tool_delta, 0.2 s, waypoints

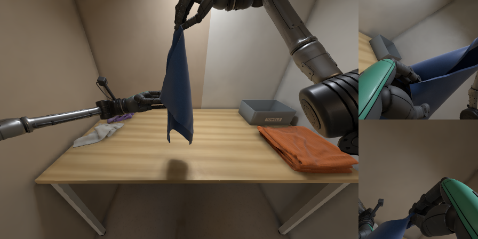R 2 -51 431, -64 76 7, -76 -65 8, 0, tips 16 43 123, 22 51 126, 5 47 125, -13 47 122, -28 49 109. L -65 155 403, 85 -16 -50, -51 1 -86, 26, tips 15 -26 125, 21 -68 126, 4 -68 126, -13 -68 121, -28 -70 109. Base. Head 0 24. Camera 523, 0 52 86, 100 0 0

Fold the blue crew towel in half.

R500500500500500500500t506538476i495473486m500489493l500501500 L500500500t500500500i500500500m500500500r500500500l500500500 B500500500
